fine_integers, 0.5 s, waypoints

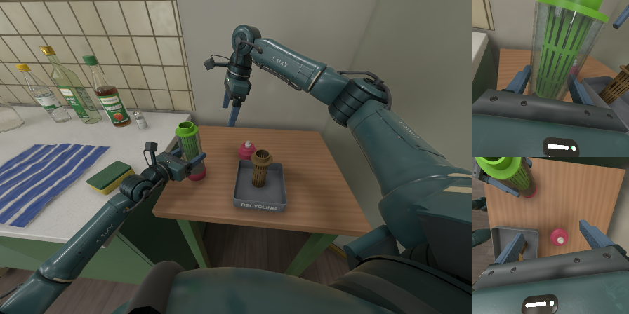R 590 -197 224, 14 22 -97, 98 -18 10, 108. L 569 -54 110, 61 -78 -12, -79 -61 1, 72. Base. Head -22 41. Camera 108 -31 467, 70 -28 -66, -37 -93 0
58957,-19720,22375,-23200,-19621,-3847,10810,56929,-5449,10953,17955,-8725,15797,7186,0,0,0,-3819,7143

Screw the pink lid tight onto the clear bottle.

60412,-27820,13057,-17152,-26072,-1016,10810,56912,-5450,10953,17948,-8740,15808,6583,-13,-16,-4,-3816,7142
